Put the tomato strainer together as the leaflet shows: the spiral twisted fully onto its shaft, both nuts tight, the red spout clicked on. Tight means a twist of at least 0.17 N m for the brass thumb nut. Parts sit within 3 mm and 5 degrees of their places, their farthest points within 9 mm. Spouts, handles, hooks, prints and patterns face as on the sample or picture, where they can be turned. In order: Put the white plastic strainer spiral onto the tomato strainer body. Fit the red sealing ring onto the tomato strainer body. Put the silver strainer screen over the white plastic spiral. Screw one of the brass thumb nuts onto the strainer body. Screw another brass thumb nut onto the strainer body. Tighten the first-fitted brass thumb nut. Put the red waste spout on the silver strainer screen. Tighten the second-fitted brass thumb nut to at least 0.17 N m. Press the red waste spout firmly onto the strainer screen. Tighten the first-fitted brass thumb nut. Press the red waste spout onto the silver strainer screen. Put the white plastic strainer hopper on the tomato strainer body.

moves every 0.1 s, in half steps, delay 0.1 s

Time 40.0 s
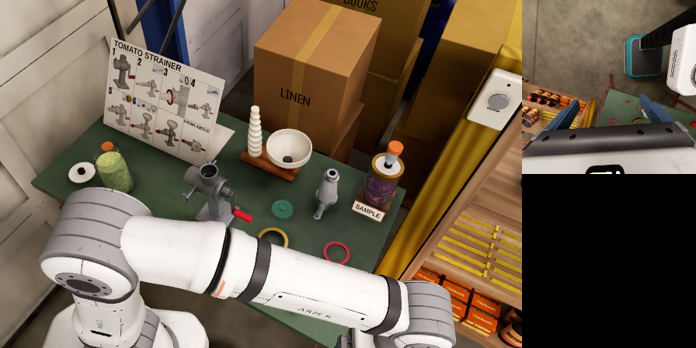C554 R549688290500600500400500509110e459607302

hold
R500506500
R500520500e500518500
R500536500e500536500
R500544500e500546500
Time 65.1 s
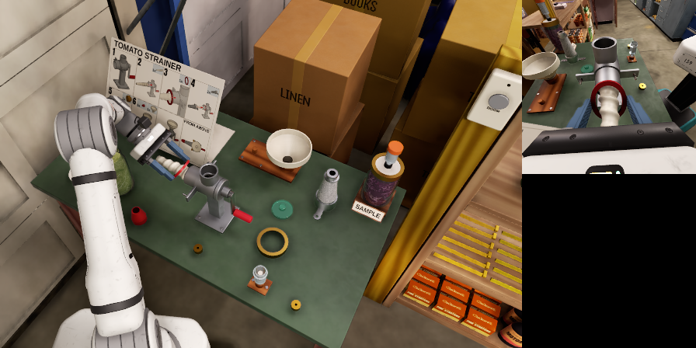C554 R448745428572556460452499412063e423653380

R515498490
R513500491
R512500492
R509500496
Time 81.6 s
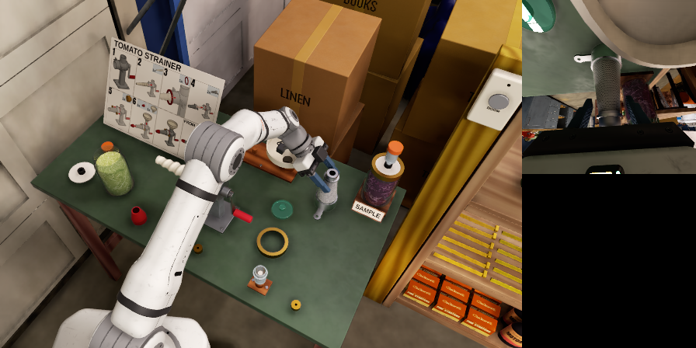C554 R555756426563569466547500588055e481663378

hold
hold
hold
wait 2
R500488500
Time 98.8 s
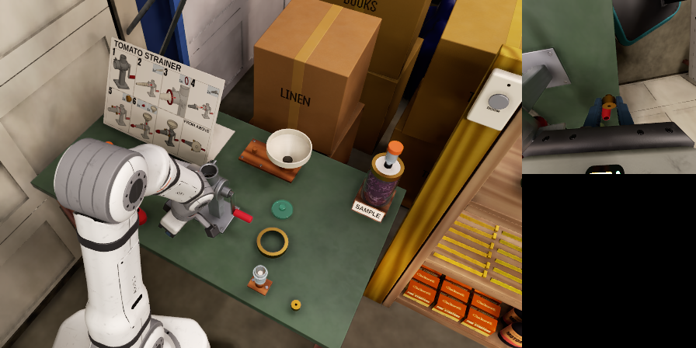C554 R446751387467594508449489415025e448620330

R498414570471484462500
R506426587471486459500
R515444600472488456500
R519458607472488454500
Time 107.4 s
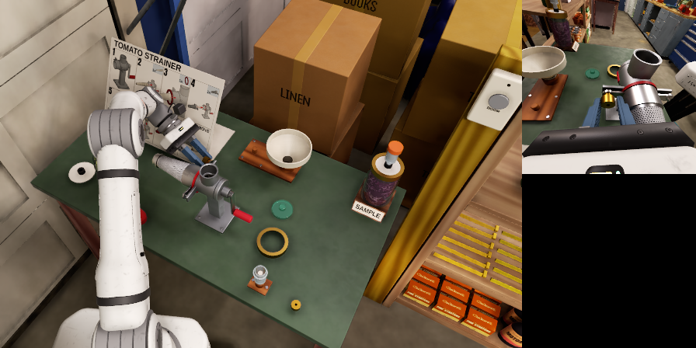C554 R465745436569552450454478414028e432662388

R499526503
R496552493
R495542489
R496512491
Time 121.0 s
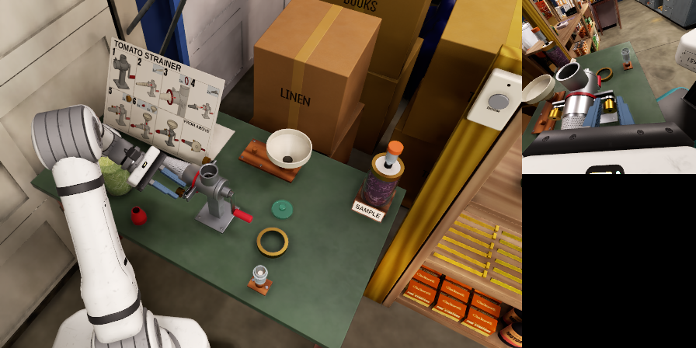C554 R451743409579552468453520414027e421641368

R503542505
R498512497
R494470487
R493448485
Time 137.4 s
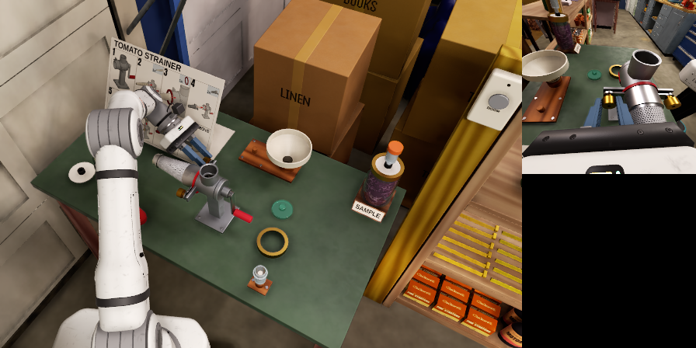C554 R465746436570552452453483413025e432661388

R500498500503500498505
R500500500502500499500
R500500500
hold
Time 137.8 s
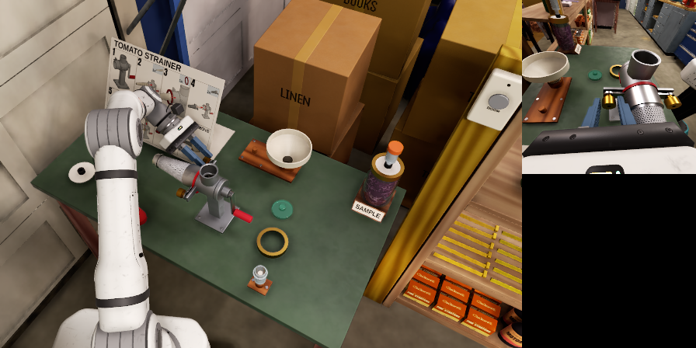C554 R465745436571552453453485413030e432661388

hold
R493494504
R484486508502502499534
R470474512506506498500
R460460512515512497500
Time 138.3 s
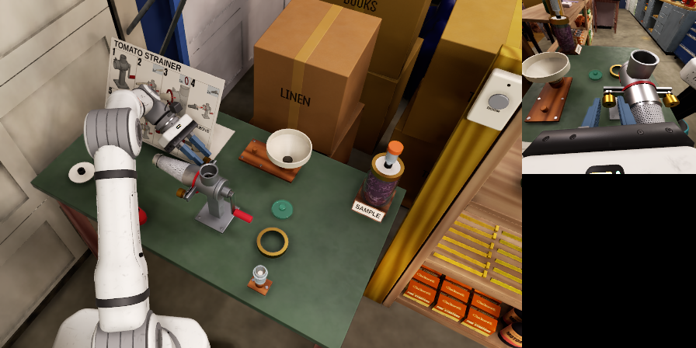C554 R464744437571553453453486413030e431661388

R451446505531520497500
R446440494542528494500
R447446484548532493500
R449458480551536493500
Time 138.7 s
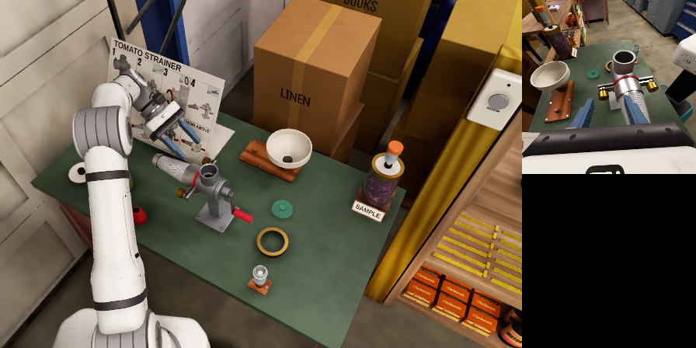C554 R454734438566560455441504420059e428655383

R451474472552536492500
R455490467552536492500
R456504464552538492500
R457512463552538495500
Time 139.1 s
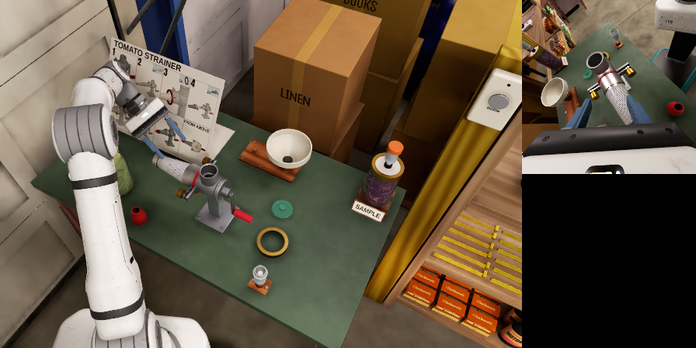C554 R444728433559572464424535445064e426644372

R460518464552536495500
R462524463553536494500
R463530465553538494500
R464532466552538495500
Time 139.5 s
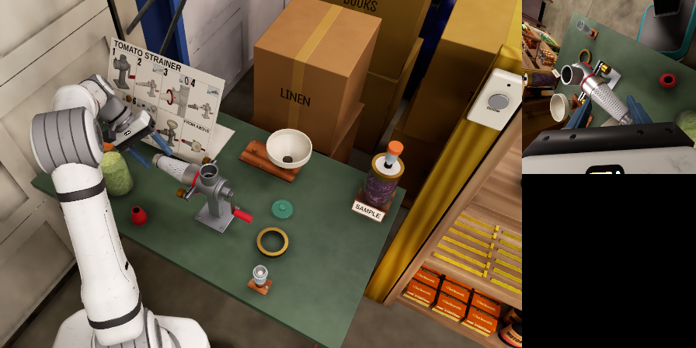C554 R435732425555581479416552484064e425635361

R467534467552538495500
R467538467552538495500
R468540469553536497500
R469540470553536497500
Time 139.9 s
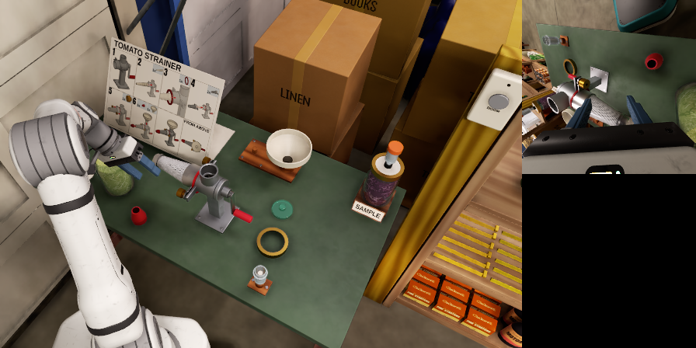C554 R428739417554584496420553527064e422631353

R470540472552538500500
R470542476552538500500
R472546482552538500500
R471548488551540498500
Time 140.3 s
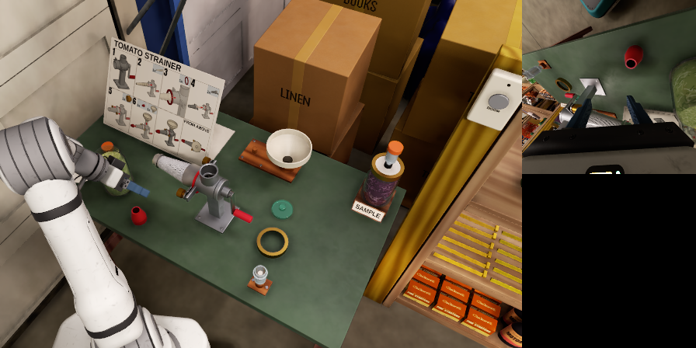C554 R421748412557581513433536565064e417630349

R472548494548540497500
R476546499544536498500
R482536502535528499500
R488524500523520499500
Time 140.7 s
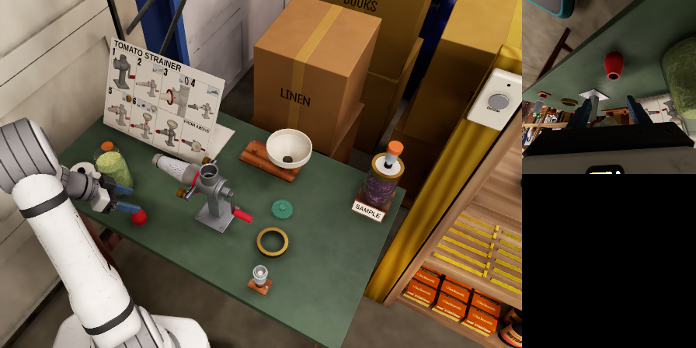C554 R416758410564574523455510589064e407636354

R496512500
R500504500503502501500
hold
hold
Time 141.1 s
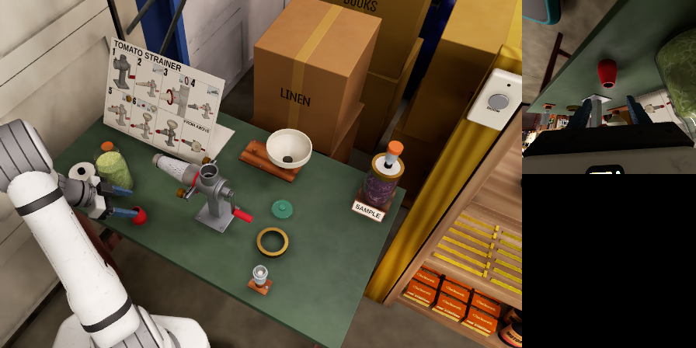C554 R414762410566571525464501593064e403639357

R500508500
R500518500
R498536501
R498550501
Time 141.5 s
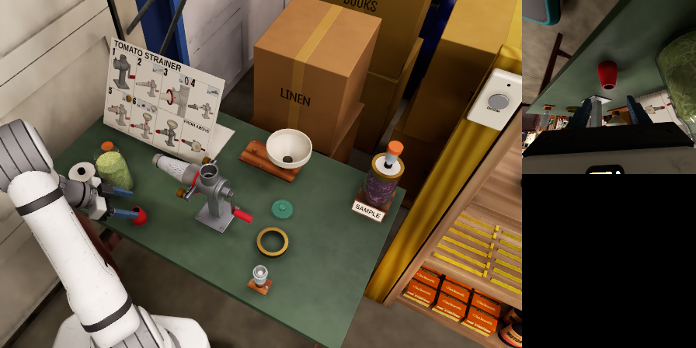C554 R414763410566571525463501593064e403640358

R500558500
R500556500
R500546500
R500534500
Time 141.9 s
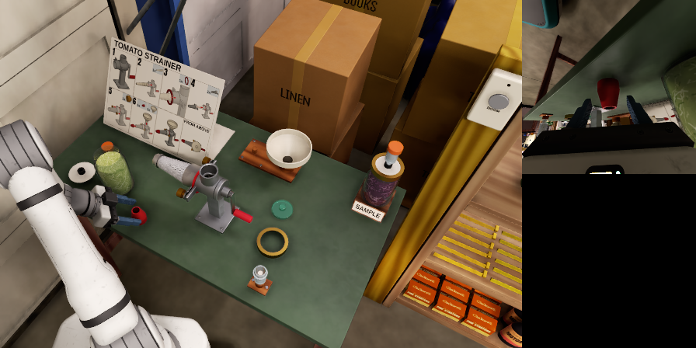C554 R414775410566571525464501593064e398648364

R500522500
R500512500
hold
hold
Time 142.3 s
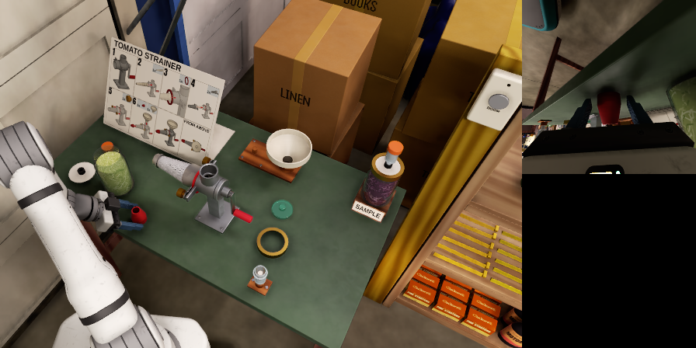C554 R414780410566571525463501593064e396652367

R500500500500500500466
hold
hold
hold
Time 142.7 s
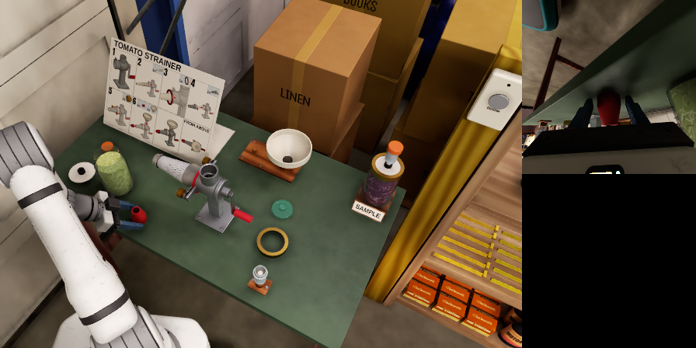C554 R414780410566571525463501593054e396652367

hold
hold
hold
hold
R500488500
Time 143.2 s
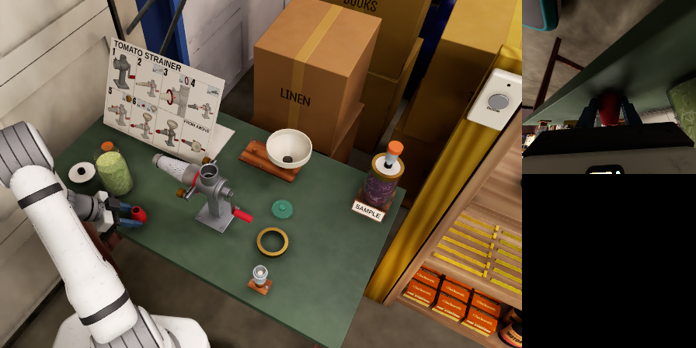C554 R414780410566571525463501593042e396652367

R500476500
R501460497493494500500
R501446494486486500500
R501440494477474498500
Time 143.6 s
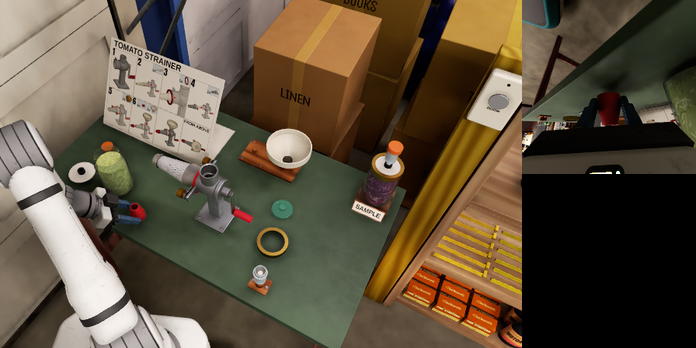C554 R414774410565572525460504592042e398648365

R502440492469464496500
R501442497462460496500
R502444503457458497500
R504444514456460498500
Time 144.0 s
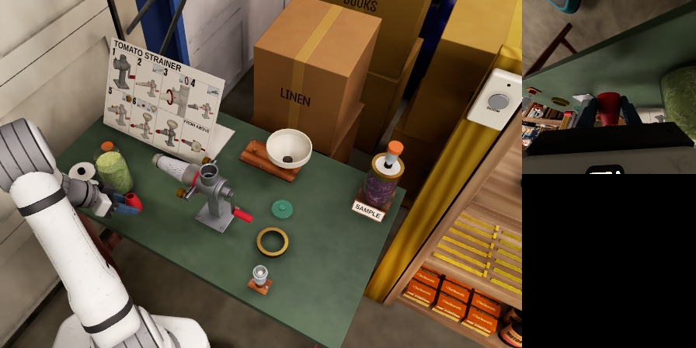C554 R414761409560576524439525575042e405638356

R504444524456460498500
R503444531456460498500
R504446536455460496500
R504448540453460497500
